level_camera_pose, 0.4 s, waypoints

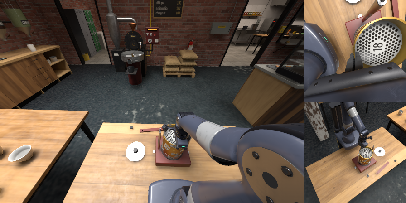R 143 562 279, 0 100 0, 4 0 100, 3. Base. Camera 815, 0 64 77, 100 0 0
R536641320500600500504500600003 B500500500

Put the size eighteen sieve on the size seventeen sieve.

R536641320500600499504501600034
